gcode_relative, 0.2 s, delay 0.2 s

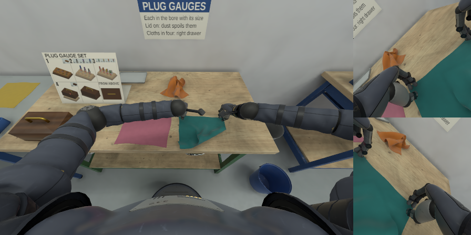R 524 -267 929, 1 1 -100, 99 13 1, 6, tips 15 36 124, 24 57 125, 6 58 125, -10 41 64, -21 39 59. L 535 -37 930, 1 0 -100, -98 19 -1, 9, tips 15 -35 124, 25 -60 126, 6 -59 126, -10 -40 65, -21 -39 59. Base. Head 0 54. Camera 123 0 1493, 58 0 -81, 0 -100 0

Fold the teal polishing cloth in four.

T1 G91 G1 X-4.0 Y0.4 Z0.1 A0.0 B-0.5 C-0.5 S42.6
T1 M100 (thumb) 0.0 -4.9 0.0
T1 M100 (index) 0.2 4.9 -0.1
T1 M100 (middle) 0.0 4.8 0.0
T1 M100 (ring) 0.0 -1.0 1.0
T2 G91 G1 X-4.1 Y-0.1 Z-0.1 A0.0 B0.0 C0.0 S50.1
T2 M100 (thumb) 1.1 7.1 0.5
T2 M100 (index) -0.2 -6.7 0.0
T2 M100 (middle) 0.1 -7.6 -0.2
